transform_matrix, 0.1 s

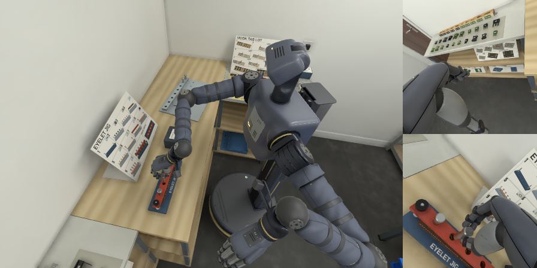R 554 71 139, 0 0 -100, 99 -16 0, 13, tips 14 31 124, 23 59 126, 6 61 125, -10 43 56, -22 42 51. L 327 442 316, 0 0 -100, -97 -26 0, 96, tips 15 12 123, 21 -106 124, 4 -106 125, -13 -107 122, -28 -104 102. Base. Camera 475 560 990, -13 -64 -76, -98 17 2
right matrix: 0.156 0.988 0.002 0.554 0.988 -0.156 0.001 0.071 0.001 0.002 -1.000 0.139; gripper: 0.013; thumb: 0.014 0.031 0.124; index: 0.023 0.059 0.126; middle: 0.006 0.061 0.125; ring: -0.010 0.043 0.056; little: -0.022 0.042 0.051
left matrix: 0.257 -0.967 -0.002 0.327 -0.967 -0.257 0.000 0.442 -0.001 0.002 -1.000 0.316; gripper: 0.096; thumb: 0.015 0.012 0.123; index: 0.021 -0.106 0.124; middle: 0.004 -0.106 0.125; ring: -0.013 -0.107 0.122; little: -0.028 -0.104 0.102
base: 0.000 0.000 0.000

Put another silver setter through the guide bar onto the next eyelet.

right matrix: 0.156 0.988 -0.002 0.554 0.988 -0.156 0.009 0.071 0.009 -0.003 -1.000 0.138; gripper: 0.000; thumb: 0.016 0.053 0.116; index: 0.021 0.047 0.121; middle: 0.005 0.051 0.120; ring: -0.011 0.043 0.056
left matrix: 0.257 -0.967 -0.002 0.327 -0.967 -0.257 0.001 0.442 -0.001 0.001 -1.000 0.316
